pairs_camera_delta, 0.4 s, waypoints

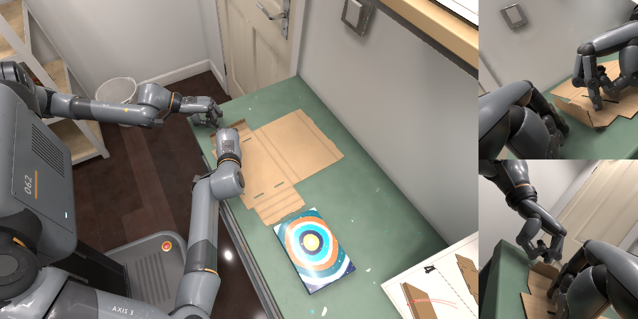R -43 -60 922, 3 -9 100, -5 -100 -9, 0, tips 24 44 81, 23 42 121, 6 44 75, -13 40 67. L -74 -112 962, 53 56 64, -85 40 34, 0, tips 23 -44 81, 24 -51 125, 6 -44 75, -13 -40 67. Base. Camera 756, -6 -54 -84

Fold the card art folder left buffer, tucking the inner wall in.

R: position x=+31 y=+50 z=-39 rotation rx=-5.2 ry=+7.7 rz=+12.5 thumb thumb_x=+0 thumb_y=+1 thumb_z=+1 index index_x=+0 index_y=+4 index_z=+2 middle middle_x=+0 middle_y=+0 middle_z=+0 ring ring_x=+0 ring_y=+0 ring_z=+0 | L: position x=+0 y=+1 z=-2 rotation rx=+0.1 ry=+0.0 rz=+0.0 thumb thumb_x=+0 thumb_y=+0 thumb_z=+0 index index_x=+0 index_y=+4 index_z=-1 middle middle_x=+0 middle_y=+0 middle_z=+0 ring ring_x=+0 ring_y=+0 ring_z=+1 | base forward=+0 left=+0 turn_left=+0.0
